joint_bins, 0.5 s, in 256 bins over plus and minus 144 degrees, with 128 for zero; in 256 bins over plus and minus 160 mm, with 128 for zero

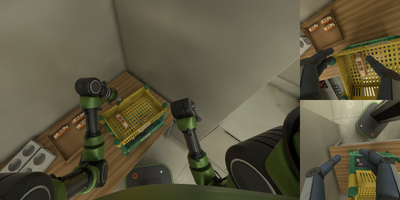R joints -12 -17 137 -35 -97 -130, 365 -225 318, -1 0 -100, -64 77 0, 44, tips 0 -31 146, 12 30 146, -12 30 147. L joints -6 5 124 27 -110 118, 481 161 361, 12 21 -97, 20 -96 -19, 78, tips 0 48 145, 12 -47 147, -12 -47 147. Torso joints 831. Base. Camera 99 -10 1021, 50 -7 -86, -14 -99 0

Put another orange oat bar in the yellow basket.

128 128 128 128 128 128 89 128 128 128 128 128 128 128 128 128 135 124 128 116 127 81 160 128 128 128 128 128 128 128 128 128 128 128 128 128
